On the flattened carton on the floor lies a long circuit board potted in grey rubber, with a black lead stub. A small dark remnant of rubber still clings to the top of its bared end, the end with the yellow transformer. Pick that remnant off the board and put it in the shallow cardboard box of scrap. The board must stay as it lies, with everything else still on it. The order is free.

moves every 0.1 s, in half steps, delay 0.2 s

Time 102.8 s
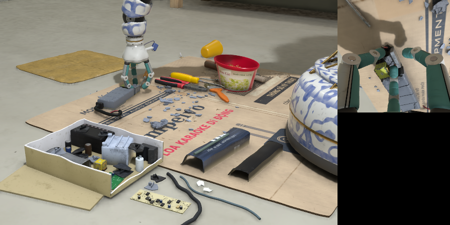C521 R475628649504600509525507404036t500474646i523513646m478513647e523519627

hold
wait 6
Rm497501500
hold
hold
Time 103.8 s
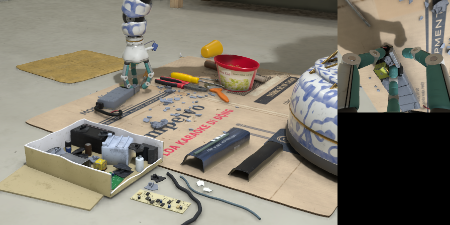C521 R475628649504600509525507404036t500474646i523513646m477513646e523519627

hold
hold
hold
hold
Rm498500501
hold
hold
hold
Rm499501501
hold
hold
Rm499500500
hold
hold
Rm500500499
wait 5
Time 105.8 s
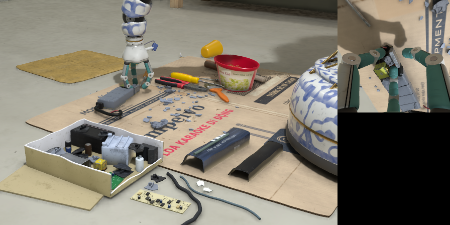C521 R475628649504600509525507403036t500474646i523513646m477513646e523519627

Rm501500500
hold
hold
hold
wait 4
